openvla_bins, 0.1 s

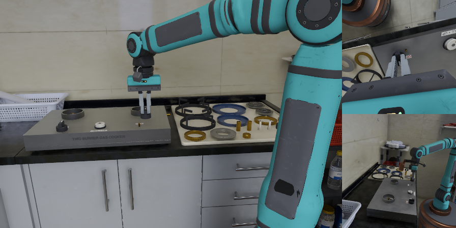R -91 -15 945, 2 95 31, -100 4 -9, 11. Camera 402, -2 -95 -30

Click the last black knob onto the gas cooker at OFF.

125 129 128 128 128 128 0
